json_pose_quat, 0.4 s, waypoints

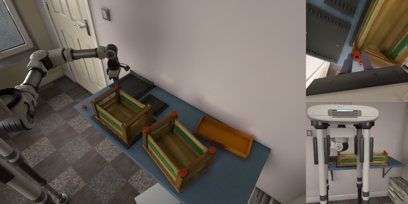R 767 22 162, 1 -1 -100, -79 -61 0, 27. Base. Camera 243 -721 873, 54 46 -70, 65 -76 1
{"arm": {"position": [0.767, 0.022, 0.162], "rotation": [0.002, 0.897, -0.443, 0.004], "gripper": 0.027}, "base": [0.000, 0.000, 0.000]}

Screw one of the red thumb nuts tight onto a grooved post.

{"arm": {"position": [0.767, 0.021, 0.161], "rotation": [0.004, 0.626, -0.780, 0.004], "gripper": 0.000}}
